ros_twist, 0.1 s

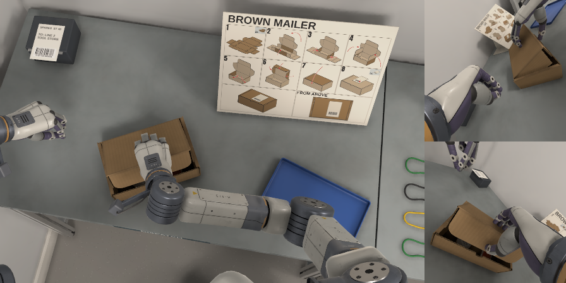R 509 65 128, 25 1 -97, 97 2 25, 57, tips 15 11 124, 21 82 125, 4 83 125, -13 80 122, -27 80 109. L 632 257 160, 5 -21 -98, -27 94 -21, 0, tips 15 -43 124, 24 -50 126, 6 -51 125, -10 -41 60, -21 -40 55. Camera 129 4 1245, 32 -9 -94, -29 -96 -1

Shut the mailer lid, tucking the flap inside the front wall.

right_twist: {linear: {x: 0.019, y: 0.005, z: -0.011}, angular: {x: -0.05, y: -0.17, z: 0.00}}
right_gripper: {position: 0.041}
right_thumb: {thumb_x: 0.000, thumb_y: 0.000, thumb_z: 0.000}
right_index: {index_x: 0.000, index_y: 0.000, index_z: 0.000}
right_middle: {middle_x: 0.000, middle_y: 0.000, middle_z: 0.000}
right_ring: {ring_x: 0.000, ring_y: 0.000, ring_z: 0.000}
right_little: {little_x: 0.000, little_y: 0.000, little_z: 0.000}
left_twist: {linear: {x: 0.000, y: 0.000, z: 0.000}, angular: {x: 0.00, y: 0.00, z: 0.00}}
left_gripper: {position: 0.000}
left_thumb: {thumb_x: 0.000, thumb_y: 0.000, thumb_z: 0.000}
left_index: {index_x: 0.000, index_y: 0.000, index_z: 0.000}
left_middle: {middle_x: 0.000, middle_y: 0.000, middle_z: 0.000}
left_ring: {ring_x: 0.000, ring_y: 0.000, ring_z: 0.000}
left_little: {little_x: 0.000, little_y: 0.000, little_z: 0.000}
